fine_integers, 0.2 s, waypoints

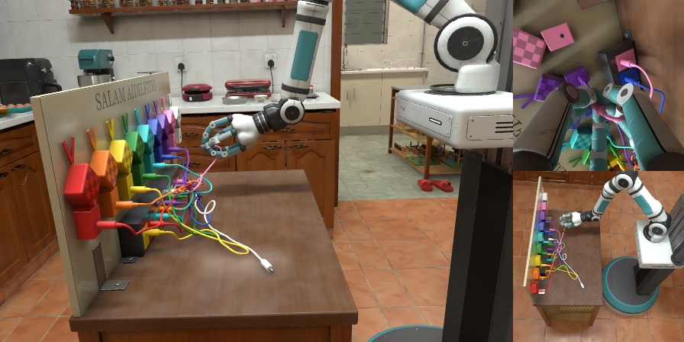R 660 -172 938, 92 -3 -39, -9 95 -29, 5, tips 0 -9 145, 8 -2 143, 4 8 143, -6 11 145, -15 -6 143. Base. Camera 515 908 1184, 1 -96 -28, -100 0 -4
65974,-17234,93790,-2828,19552,-2241,488,0,-931,14496,752,-208,14286,435,822,14342,-636,1101,14524,-1534,-557,14308,0,0,0

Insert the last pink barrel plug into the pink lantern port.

66144,-17785,93865,-2861,19548,-2246,3634,0,2081,11946,-2745,875,10589,-1642,-2296,10561,1741,-2422,10423,1945,654,11021,-6,-1,0
